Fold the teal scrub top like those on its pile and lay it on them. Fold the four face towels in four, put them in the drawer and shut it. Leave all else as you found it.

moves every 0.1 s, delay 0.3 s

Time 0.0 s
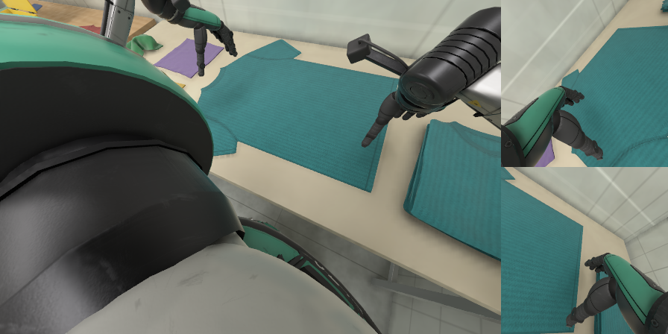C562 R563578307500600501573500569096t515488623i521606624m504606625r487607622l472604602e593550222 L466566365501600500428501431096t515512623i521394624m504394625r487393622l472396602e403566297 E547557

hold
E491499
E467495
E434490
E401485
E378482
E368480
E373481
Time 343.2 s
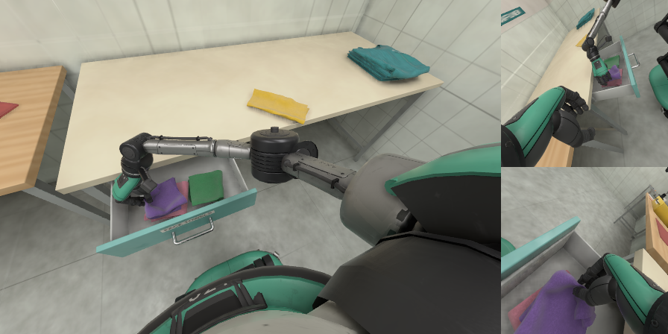C557 R418634298508600505416510446004t522534626i522554627m504550625r487570623l471572610e513568296 L351579261507599508437510423035t515478624i521428625m504428625r488428622l472425609e379526175 E477549

Rt495485498i498522497m501516499r501507499l500509500
Rt501492500i500508501m499504500
Rt503498501i501498503m499496502
Rt504501502i501493503
Rt502501501
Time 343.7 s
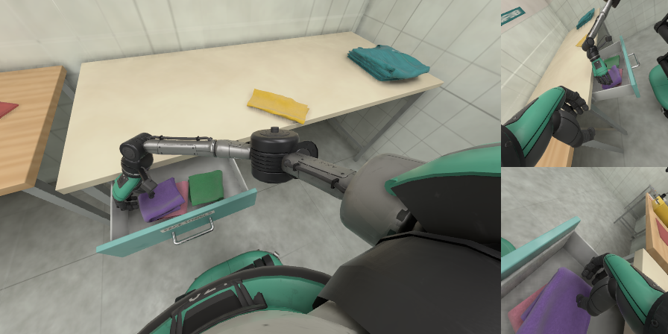C557 R418634298508600505416510446042t512520623i520578623m505576624r488572621l473574609e513568296 L351579261507599508437510423035t515478624i521428625m504428625r488428622l472425609e379526175 E477549

hold
hold
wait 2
R499497499
R498493499e500494504
R498489499500500501500e501490508
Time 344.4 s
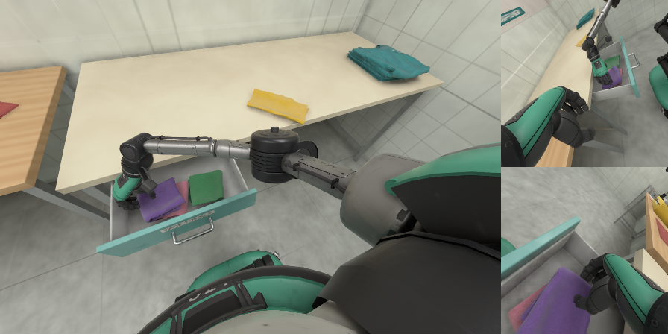C557 R418634298508600505416510446036t515522624i521572625m505572625r488572621l473575609e513568296 L351579261507599508437510423035t515478624i521428625m504428625r488428622l472425609e379526175 E477549

R499486500499500502500e503490508
R500480500499501502500e506489510
R502475501499502502500e509489511
R504471502498503502500e513490513
R505469502498504502500e514489513
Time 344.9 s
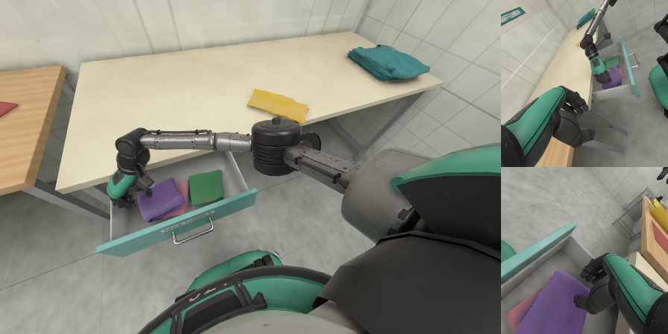C557 R418627297506600504416508446036t515522624i521572625m505572625r488572621l473575609e514563300 L351579261507599508437510423035t515478624i521428625m504428625r488428622l472425609e379526175 E477549

R508472504498505502500e516487513
R509473506498506502500e517487513
R511477508499506502500e517490511
R512481509499505501500
R512483511499505501500
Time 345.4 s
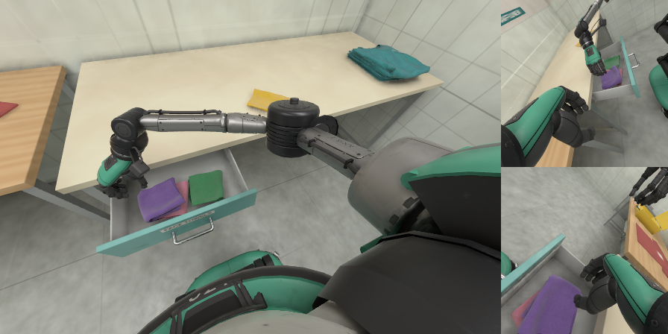C557 R421612299502600501412502453036t515522624i521572625m505572625r488572621l473575609e522557307 L351579261507599508437511423035t515478624i521428625m504428625r488428622l472425609e379526175 E477549

R511487509499505501500
R506492506
hold
R500500500
hold
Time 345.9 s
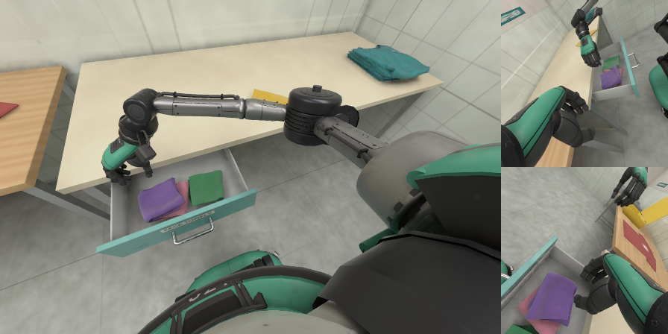C557 R426604304500600500408500461036t515522624i521572625m505572625r488572621l473575609e530554311 L351579261507599508437510423035t515478624i521428625m504428625r488428622l472425609e378526175 E477549

R502500501t500497500i500503500m499503500r500503500l500503500
R509497507500502500500t500493500i500507500m499507500r500508500l500507500
R518493514500504500500i500507500
R523491519500505500500m500504500
R525491520500506500500
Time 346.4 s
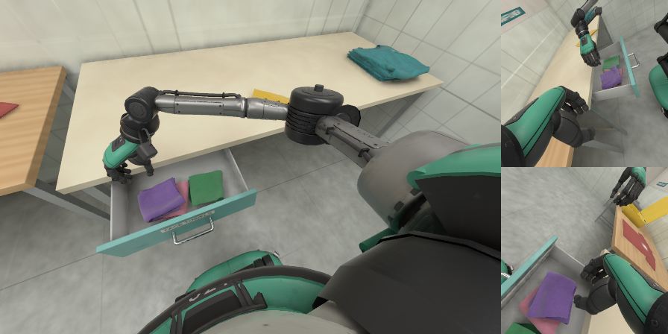C557 R428604305500600500407500462042t515519624i521575625m504575625r488576621l473578610e532554311 L351580261507599508437510423035t515478624i521428625m504428625r488428622l472425609e379526175 E477549

R527491522500506500500e527493506
R528491523500506500500e528492505
R530491525499507499500
R531492527499508499500
R533493528500507500500
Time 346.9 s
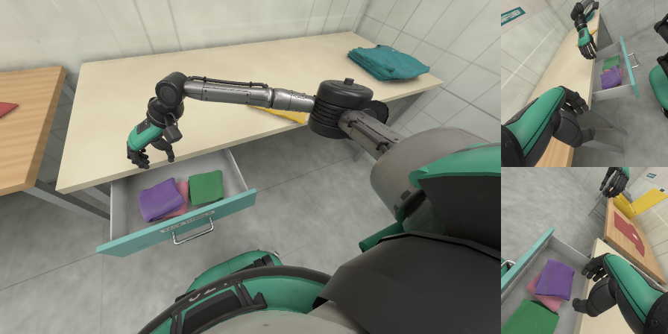C557 R443598317500600500404500474050t515515624i521579625m504579625r488580621l473581610e547551314 L351579261507599508437511423035t515478624i521428625m504428625r488428622l472425609e379526175 E477549

R534494530500507500500
R535496531500508500500
R536498532500508499500e527494496
R536498534500508499500e525493495
R537498535500508500500e524494495
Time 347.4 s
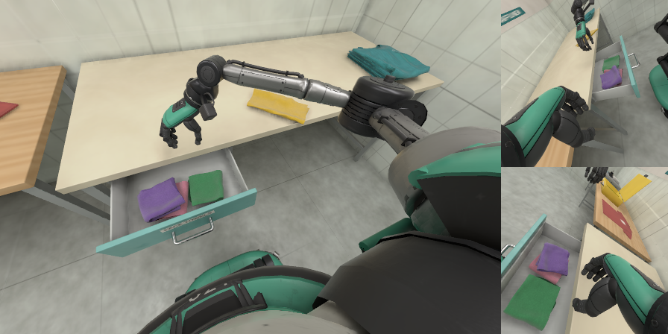C557 R462595333500600500401500488050t515515624i521579625m504579625r488580621l473581610e563549313 L351579261507599508437511423035t515478624i521428625m504428625r488428622l472425609e378526175 E477549

R538499536500508500500
R538499536500509500500
R537498537500509500500
R537499537500508499500
R537500537500508499500
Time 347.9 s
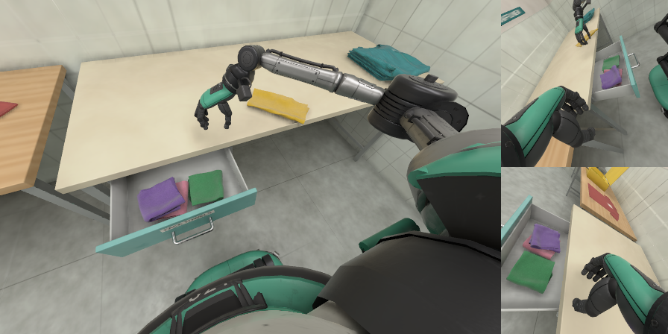C557 R480594350500600500400500502050t515515624i521579625m504579625r488580621l473581610e576547310 L351579261507599508437510423035t515478624i521428625m504428625r488428622l472425609e379526174 E477549

R536499536500508500500
R536499536500508500500e505495498
R535499535500508500500e502494500
R534500534500507499500
R533502532501507499500
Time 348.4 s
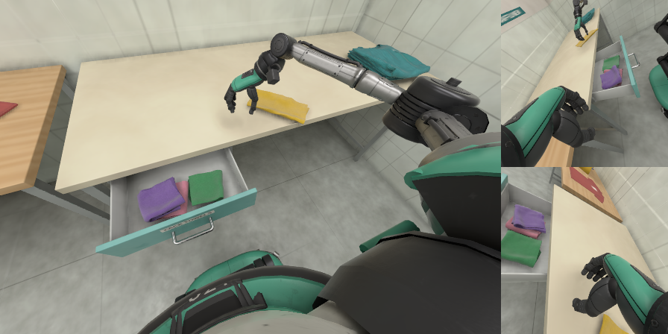C557 R502594372500600500402500519050t515515624i521579625m504579625r488580621l473581610e580546308 L351579261507599508437510423035t515478624i521428625m504428625r488428622l472425609e378526175 E477549

R530503532501507500500
R530505530500507500500
R528507528500506499500
R526508527501506499500
R524509525501506500500
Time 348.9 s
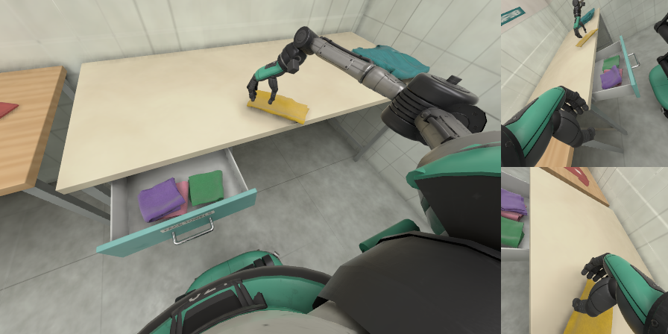C557 R518596388499600499405500530050t515515624i521579625m504579625r488580621l473581610e578546309 L351580261507599508437510423035t515478624i521428625m504428625r488428622l472425609e378526175 E477549

R523509524501506500500
R521508523501505499500
R518507520501504499500
R510504511
R503501504
